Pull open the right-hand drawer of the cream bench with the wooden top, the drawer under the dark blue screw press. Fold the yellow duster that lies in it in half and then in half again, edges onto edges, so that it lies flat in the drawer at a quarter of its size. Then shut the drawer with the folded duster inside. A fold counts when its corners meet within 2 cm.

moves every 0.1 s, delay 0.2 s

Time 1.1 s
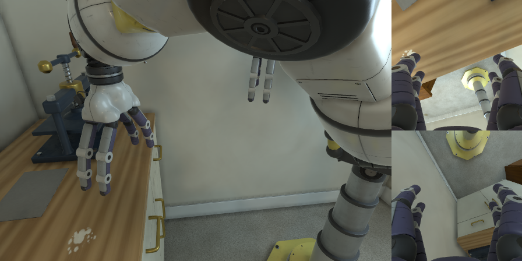C527 R572577497500600500469500405202t529383735i529616735m471616735r471384735e673450541 L445597389500600500531500595202t529617735i529383734m471383734r471617734e518491299

hold
R498498500
R490491501499501503500
R476477502499502506500
R462460504498504510500
R450445505497505514500
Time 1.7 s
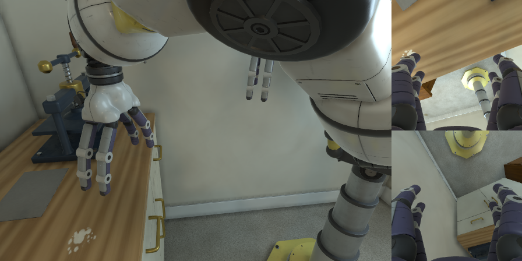C527 R567573497496600499468498405202t529383735i529616735m471616735r471384735e673450541 L445597389500600500531500595202t529617735i529383734m471383734r471617734e518491299

R443430509496506517500
R443420512495507519500
R446412514495507521500
R453410516495507521500
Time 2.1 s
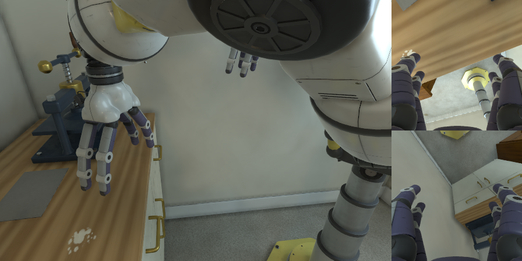C527 R543544500475597494462485409202t529383735i529616735m471616735r471384735e676449541 L445597389500600500531500595202t529617735i529383734m471383734r471617734e518491299

R460412517496506520500
R470424516497505517500
R479442512497504514500
R487461508498503510500
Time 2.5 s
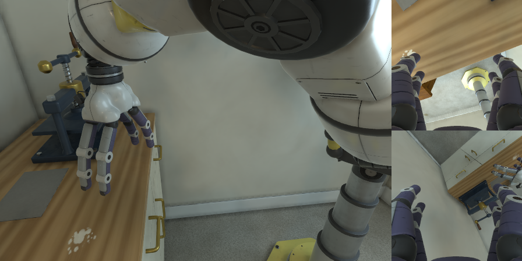C527 R524506507450586491460468414202t529383735i529616735m471616735r471384735e679448542 L445597389500600500531500595202t529617735i529383734m471383734r471617734e518491299

R495483504499502506500
hold
hold
hold
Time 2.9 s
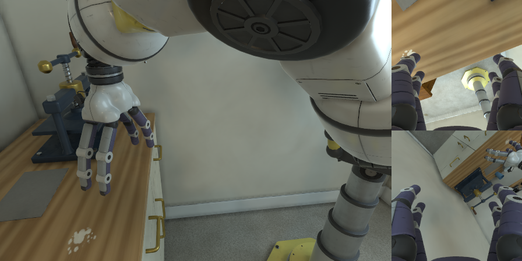C527 R521498508444583491460464416202t529383735i529616735m471616735r471384735e682448542 L445597389500600500531500595202t529617735i529383734m471383734r471617734e518491299

hold
hold
hold
L500499499
L500499498
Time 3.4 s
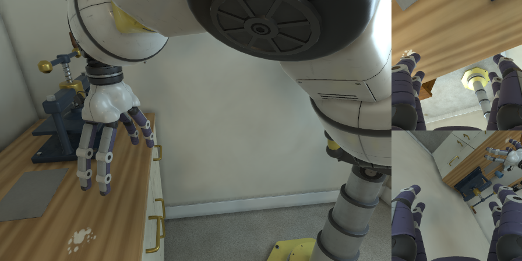C527 R522498508444582491460464416202t529383735i529616735m471616735r471384735e682448542 L445597389500600500531500595202t529617735i529383734m471383734r471617734e518491299

L500499497
L500499496501499500500
L500498495
L501497494
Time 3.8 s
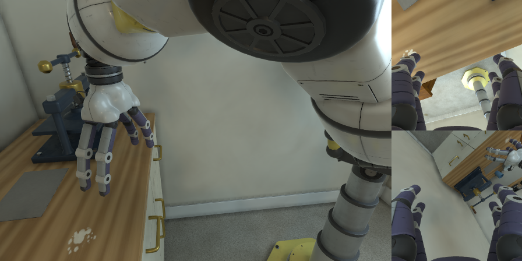C527 R522498508444582491460463416202t529383735i529616735m471616735r471384735e682448542 L445597388500600501530499595202t529617735i529383734m471383734r471617734e518492298

L501497494500499500500
L501498493501499500500
L500497492501499500500
L500497491501499501500
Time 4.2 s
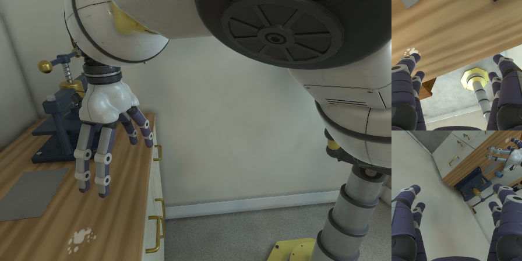C527 R522498508444582491460463416202t529383735i529616735m471616735r471384735e682448542 L445595385500600502529498596202t529617735i529383734m471383734r471617734e520493294

L501496492501499501500
L502497491501499500500
L501497490501498500500e506501492
L501497490501498500500
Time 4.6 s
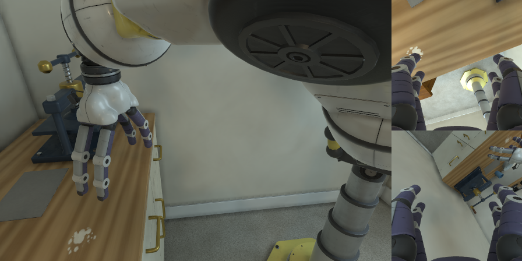C527 R522498508444582491460463416202t529383735i529616735m471616735r471384735e682448542 L446594382499600504528497596202t529617735i529383734m471383734r471617734e522495289

L502496490501499500500
L503496490501499500500
L503497489502499500500
L503498489502499500500
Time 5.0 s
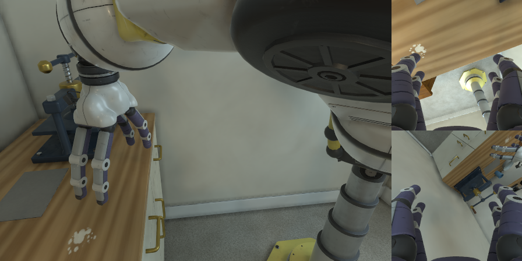C527 R522498508444582491460463416202t529383735i529616735m471616735r471384735e682448542 L446592377498600506525495597202t529617735i529383734m471383734r471617734e525496284

L503498489502499500500
L503498490501498499500
L503498490501498499500
L504498491502499500500
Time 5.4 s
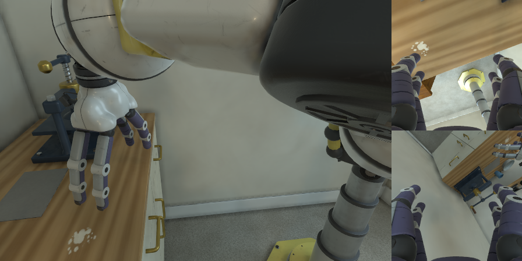C527 R522498508444582491460463416202t529383735i529616735m471616735r471384735e682448542 L448591373498600509523491597202t529617735i529383734m471383734r471617734e528501278

L505500491502499500500
L505500491502499500500
L505500492503500499500
L505500493503500499500
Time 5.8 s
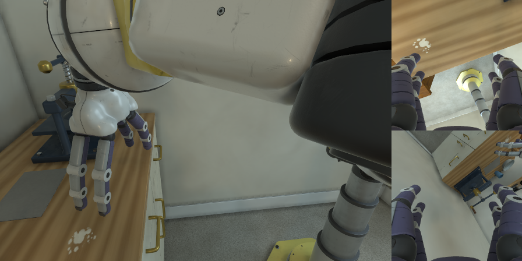C527 R522498508444582491460463416202t529383735i529616735m471616735r471384735e682448542 L450591369497599513522488597202t529617735i529383734m471383734r471617734e531505272

L505501493502499499500
L506501494502499500500e504515488
L507501496503500500500e503520486
L506502496503501499500e503519487
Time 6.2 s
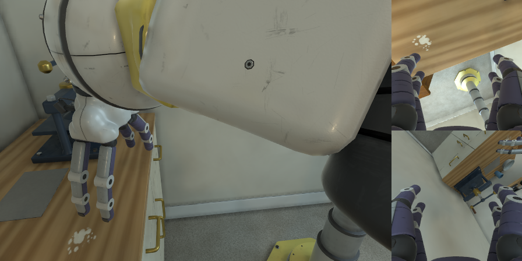C527 R522498508444582491460463416202t529383735i529616735m471616735r471384735e682448542 L452591367497598518521483596202t529617735i529383734m471383734r471617734e534511266

L506502498503501499500e502517490
L507502500503500499500e501518491
L507502500503500499500e501518491
L507502501503501499500e500519492
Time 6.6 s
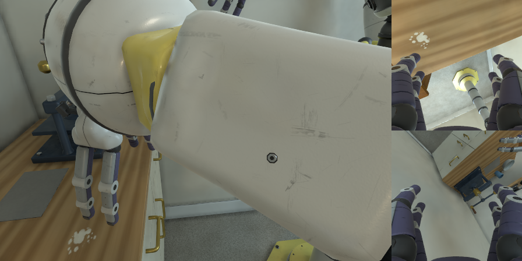C527 R522498508444582491460463416202t529383735i529616735m471616735r471384735e682448542 L455592367498597523522478595202t529617735i529383734m471383734r471617734e535520261

L507503503503502500500e499520493
L507503505503502500500e498521494
L508502506503502499500e496522495
L508502507503502499500e496521496
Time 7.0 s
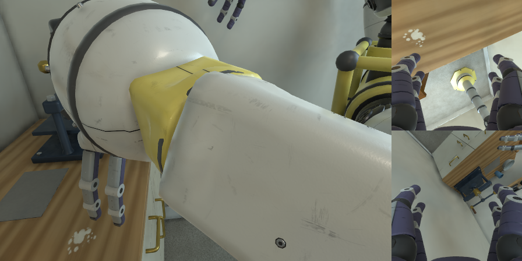C527 R521498508444582491460463416202t529383735i529616735m471616735r471384735e682448542 L458593368498596527524474594202t529617735i529383734m471383734r471617734e536528257

L508502509503503500500e495522497
L508501510503503500500e494523498
L508501511503503500500e493524499
L508501512503503500500e492522501
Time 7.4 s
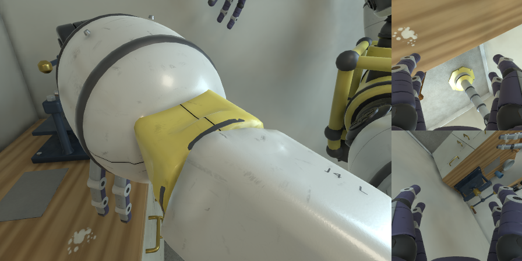C527 R522498508444582491460463416202t529383735i529616735m471616735r471384735e682448542 L461593372499595532527469591202t529617735i529383734m471383734r471617734e534537255

L508500514503504500500e491522502
L508499515503504500500e490522503
L509499516503504500500e490520504
L509498516502504501500e489518506
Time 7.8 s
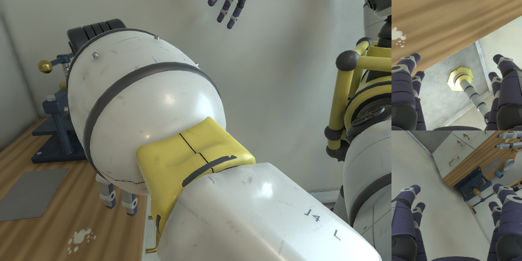C527 R522498508444582491460464416202t529383735i529616735m471616735r471384735e682448542 L465593378500593536532466588202t529617735i529383734m471383734r471617734e531546256

L509497517502505501500e488518507
L509496518503505501500e488518507
L509495518503505501500
L510494520502505501500
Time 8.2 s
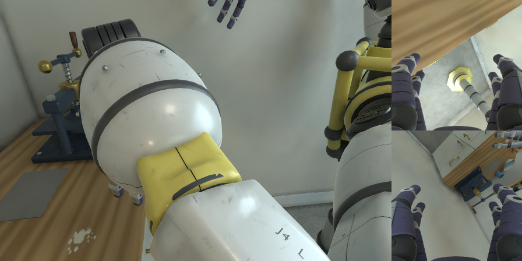C527 R522498508444582491460464416202t529383735i529616735m471616735r471384735e682448542 L468592385501592539538464585202t529617735i529383734m471383734r471617734e527553258

L510494520502505501500
L510494520502505502500
L510493519502506502500
L511492519501506503500e486510513
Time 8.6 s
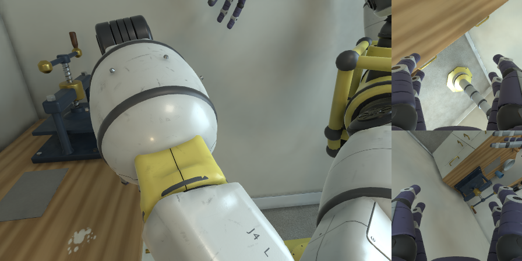C527 R522498508444582491460464416202t529383735i529616735m471616735r471384735e682448542 L473589395501591542546463580202t529617735i529383734m471383734r471617734e521559262

Re501498501 L511491520501505503500e487506513
L511490521502505503500e487503513
Re500501501 L512489521502506503500e486503514
Re500502501 L512489520501506503500e486501515
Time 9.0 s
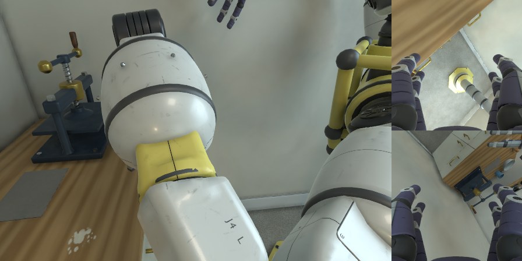C527 R522498508444582491460464416202t529383735i529616735m471616735r471384735e682447542 L477585402500590543553464577202t529617735i529383734m471383734r471617734e515562268

L511489518501506503500e486501515
R500499500e500502501 L512488518501506503500e487499515
Re500500498 L512489518500505504500e488497514
L512489517500505504500e490497514
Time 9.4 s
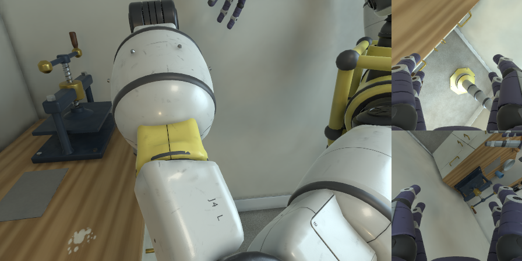C527 R522498508444582491460464416202t529383735i529616735m471616735r471384735e682447542 L482580411499590543562467571202t529617735i529383734m471383734r471617734e509563274

L512488516500505504500e490495515
L511488515500505504500e490494514
L511487515500505505500e490493514
L512488514500505505500e491493513
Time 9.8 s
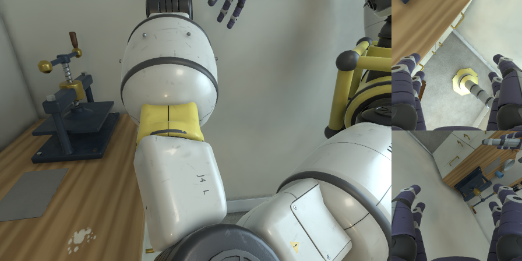C527 R521498508444582491460464416202t529383735i529616735m471616735r471384735e682447542 L486576417496590543568471567202t529617735i529383734m471383734r471617734e503560281

L512488514500505504500e491491514
L511489513500504504500e492492513
L511489512500504505500e493491512
L511489511499504505500e493490511
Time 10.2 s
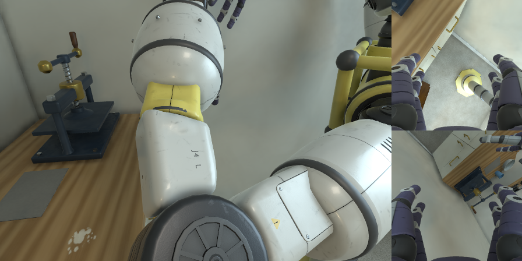C527 R522498508444582491460464416202t529383735i529616735m471616735r471384735e682447542 L491571423492590542575477563202t529617735i529383734m471383734r471617734e499557287

L510488510499504505500e494487511
L510489510499504504500e495486510
L510489509500503504500e496488509
L510489508500503504500e496489510
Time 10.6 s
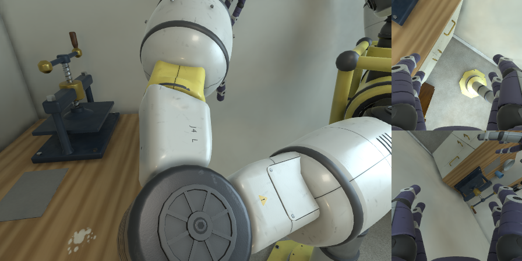C527 R522498508444582491460464416202t529383735i529616735m471616735r471384735e682447542 L495566427487590541579485559202t529617735i529383734m471383734r471617734e496551293

L510490508499503505500e495489512
L509491507499503505500e496489510
L508491507499503505500e497488508
L507491505499503504500e499486507
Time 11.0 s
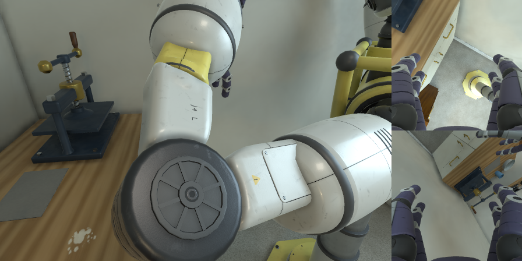C527 R521498508444582491460464416202t529383735i529616735m471616735r471384735e682447542 L499561431482590540583492555202t529617735i529383734m471383734r471617734e494546297

L507491506499503504500e498488508
L507491506499502504500e498488508
L507493504499502504500e499489506
L507493504499502504500e499489506
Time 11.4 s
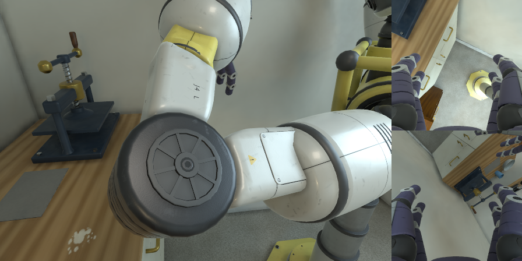C527 R521498508444582491460464416202t529383735i529616735m471616735r471384735e682447542 L501558433478589539585498553202t529617735i529383734m471383734r471617734e493541301

L506493504499502504500e499489507
L506493503499501503500e500489505
L506494502499501503500e500491503
L505495502500501503500e501491505
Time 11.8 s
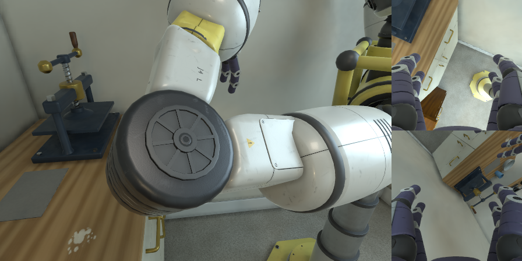C527 R522498508444582491460464416202t529383735i529616735m471616735r471384735e682447542 L504555435474588538586504551202t529617735i529383734m471383734r471617734e493536304

L504495503500501503500e500493504
L503495502499501502500e501491503
L503496501499501502500
L503497501500501502500
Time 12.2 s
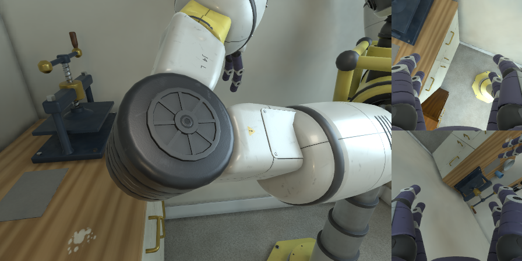C527 R522498508444582491460464416202t529383735i529616735m471616735r471384735e682447542 L506553436470588538587508549202t529617735i529383734m471383734r471617734e493532306

L503497502500501502500
L502497501
L502498501499500501500
L502499501e501494501
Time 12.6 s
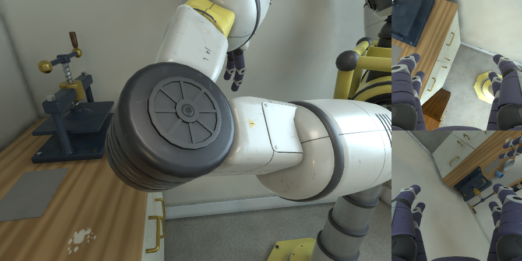C527 R522498508444582491460464416202t529383735i529616735m471616735r471384735e682447542 L507551436468587538587511548202t529617735i529383734m471383734r471617734e493530307

L501499501500500501500
hold
hold
hold
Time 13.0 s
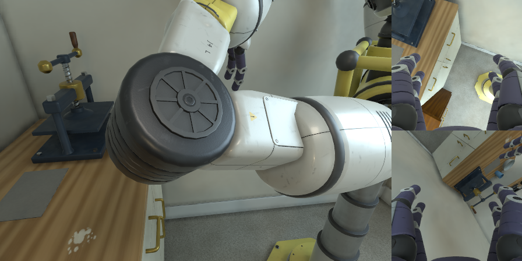C527 R522498508444582491460464416202t529383735i529616735m471616735r471384735e682447542 L507551436467587537587512548202t529617735i529383734m471383734r471617734e493529307

hold
L499505503499501501500t500496500i500504500m500504500r500496500
L497511507497501503500t500488500i500512500m500512500r500488500
L495519512496500505500t500488500i500512500m500512500r500488500
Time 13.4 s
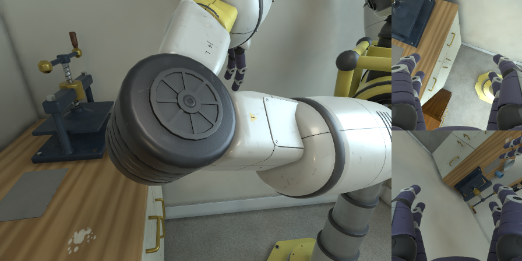C527 R522498508444582491460464416202t529383735i529616735m471616735r471384735e682447542 L507552437467587537587513548202t529614735i529386735m471386735r471614735e493529307

L495523515495500506500t500491500i500511500m500511500r500489500
L494527517494500507500t500494500i500511500m500511500r500489500
L493530519493501507500t500495500i500511500m500511500r500489500
L492533520492501508500t500494500i500511500m500511500r500489500e491496533
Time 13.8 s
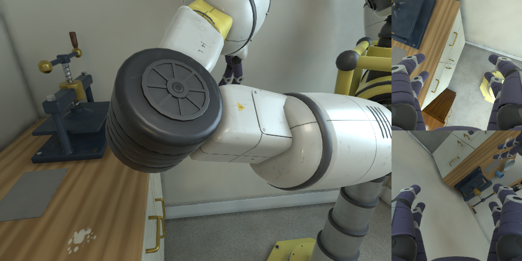C527 R522498508444582491460464416202t529383735i529616735m471616735r471384735e682447542 L504561442460587531586523546176t529602735i529400735m471400735r471600735e490528316

L492533521493501509500t500493500i500511500m500511500r500489500
L493534521493501509500t500492500i500511500m500511500r500489500
L493534521493501509500t500492500i500511500m500511500r500489500e495493536
L492535521493501509500t500492500i500511500m500511500r500489500e499486535
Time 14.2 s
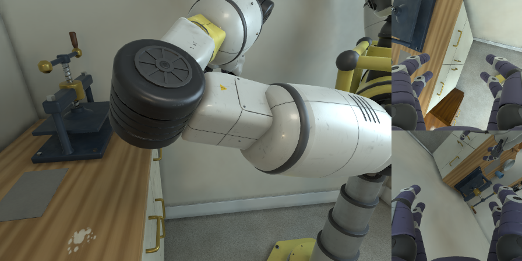C527 R522498508444582491460464416202t529383735i529616735m471616735r471384735e682447542 L500575450451585521583537542153t529593735i529414735m471414735r471586735e485527332

L493533521493501509500t500491500i500512500m500512500r500489500e502480534
L493534521493501508500t500491500i500512500m500512500r500488500e503481537
L492534521493502508500t500491500i500512500m500512500r500488500e502488540
L491535521493502508500t500490500i500512500m500512500r500488500e505486543
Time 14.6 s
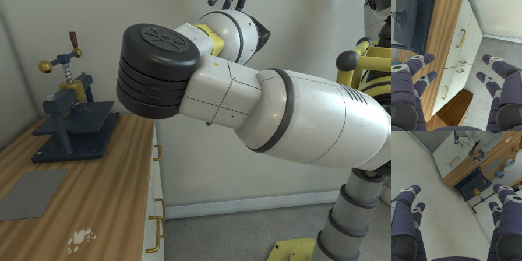C527 R522498508444582491460464416202t529383735i529616735m471616735r471384735e682448542 L495591460440579510576554536125t529581735i529430735m471430735r471570735e485520348

L492535521493502508500t500490500i500512500m500512500r500488500e506488544
L493533521493502508500t500490500i500512500m500512500r500488500e507491546
L492534521493501508500t500489500i500512500m500512500r500488500e510488549
L491534521493501508500t500489500i500512500m500512500r500488500e510493549
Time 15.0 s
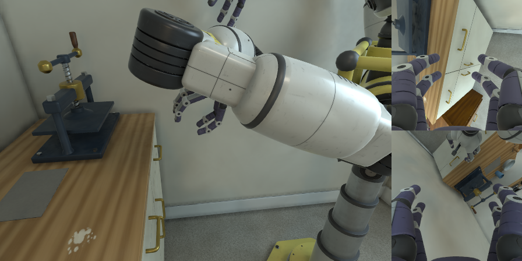C527 R522498508444582491460464416202t529383735i529616735m471616735r471384735e682448542 L492604467431573503570565528101t529569735i529443735m471443735r471558735e487516368

L492534521493502508500t500488500i500512500m500512500r500488500e508505549
L492535521493502508500t500488500i500512500m500512500r500488500e506514548
L492534520494502507500t500488500i500513500m500513500r500487500e507517545
L493533519494502507500t500487500i500513500m500513500r500487500
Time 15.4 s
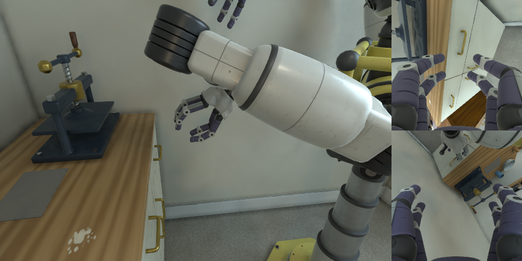C527 R521498508444582491460464416202t529383735i529616735m471616735r471384735e682447541 L487618475423564495562576519072t529554735i529457735m471457735r471543735e491516391

L493532519494502507500t500487500i500511500m500511500r500489500
L493530517494502507500t500487500i500506500m500506500r500494500
L494527515495501506500t500487500i500504500m500504500r500496500
L495520512496501505500t500496498i500506498m500506498r500494498
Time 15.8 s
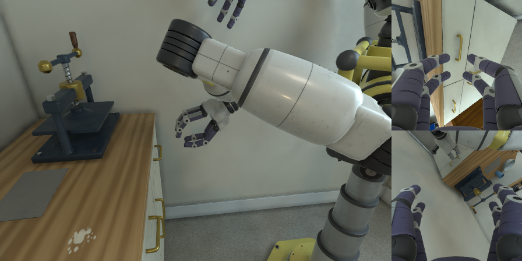C527 R522498508444582491460464416202t529383735i529616735m471616735r471384735e682447542 L484631483417555490554584511042t529538735i529471735m471471735r471530735e494525409

L497513508498501503500t500489496i500519494m500519494r500481494
L499506505t500496499i500505499m500505499r500495499
L500503501500501500500t500487497i500512495m500512495r500487495
Lt500502502i500489503m500489503r500511503
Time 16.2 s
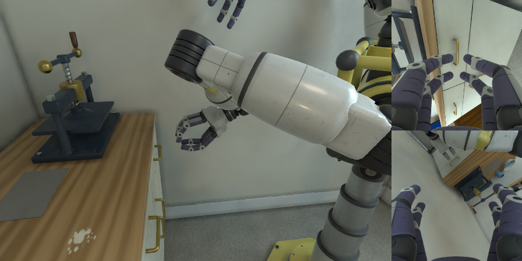C527 R522498508444582491460464416202t529383735i529616735m471616735r471384735e682447542 L482637487414549488549587507018t529526733i529482732m471482732r471518732e497530417

L500500500t500503502
L499500500r500512504
L493504499
L485509499
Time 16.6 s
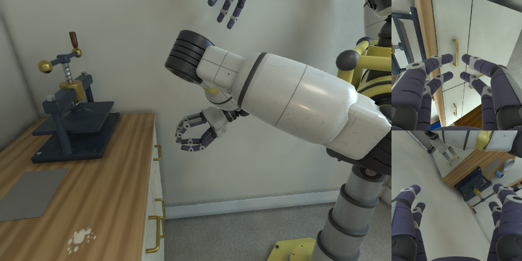C527 R522498508444582491460464416202t529383735i529616735m471616735r471384735e682447542 L482637486414550489549587506028t529527734i529474734m471474734r471526734e497529417

L475515498
L468519497
L468519496
L472516497
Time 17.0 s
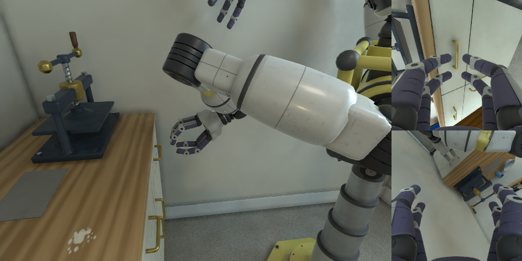C527 R522498508444582491460463416202t529383735i529616735m471616735r471384735e682447542 L471644485414549488549587506029t529528734i529473734m471473734r471528734e494533414

L479513498
L483510498
L485509498
L484508498
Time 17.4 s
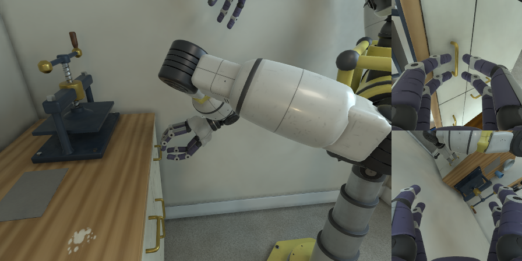C527 R522498508444582491460464416202t529383735i529616735m471616735r471384735e682447542 L462649484414550488549587506029t529528734i529473734m471473734r471528734e492536411

L486508499
L488507499
L493504499
hold
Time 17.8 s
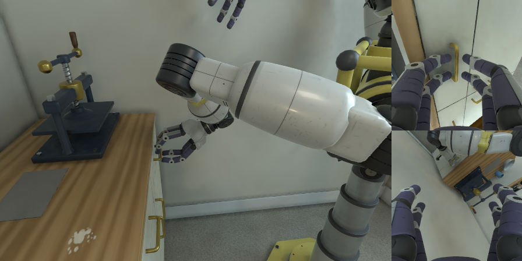C527 R522498508444582491460464416202t529383735i529616735m471616735r471384735e682447542 L457652483414550488549587506029t529528734i529473734m471473734r471528734e491538409

hold
L500500500500501500500t500495500i500504500m500504500r500495500
hold
Lt500495500r500495500
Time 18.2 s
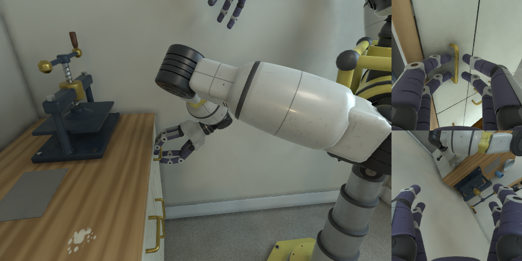C527 R522498508444582491460464416202t529383735i529616735m471616735r471384735e682447542 L456652483414550489549587506028t529527734i529473734m471473734r471527735e490538408

Lt500495500i500504500m500504500r500495500
Li500504500m500504500r500495500
Lt500496500r500495500
Lt500496500i500504500m500504500r500495500
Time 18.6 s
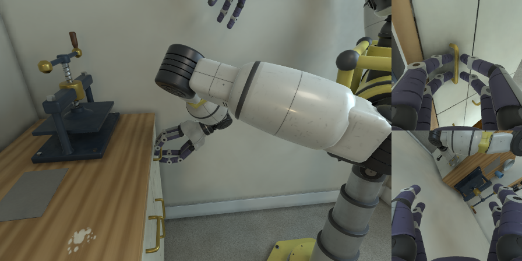C527 R522498508444582491460464416202t529383735i529616735m471616735r471384735e682447542 L456652483414550489549587506016t529520734i529478734m471478734r471520735e490538408

Lt500496500i500504500m500504500r500495500
Lt500496500m500504500r500495500
Lt500495500i500499500m500504500r500495500
Lt500496498i500506498m500506498r500493497
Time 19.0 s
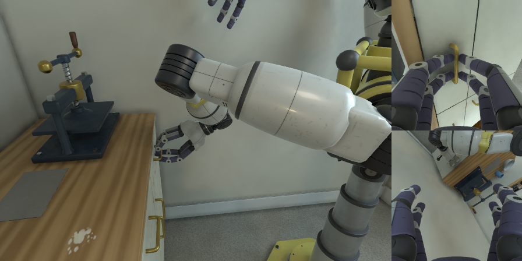C527 R522498508444582491460464416202t529383735i529616735m471616735r471384735e682447542 L456652483414550489549587506007t529514735i529481734m471483735r471514735e490538408

Lt500485493i500523490m500522490r500477489
Lt500476487i500538481m500536481r500464480
Lt500473485i500541477m500540477r500459476
Li500539479m500539479r500460477
Lm500534481
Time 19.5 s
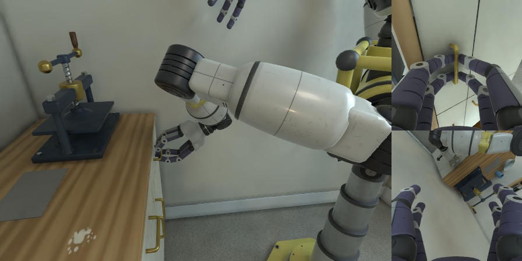C527 R521498508444582491460464416202t529383735i529616735m471616735r471384735e682447542 L455654483414550489550587506000t529509732i529493730m471492730r471507732e490538408

Lt500476487m500532482
Lr500464479
L505496502t500506502i500491504m500497504r500505502
L512496502
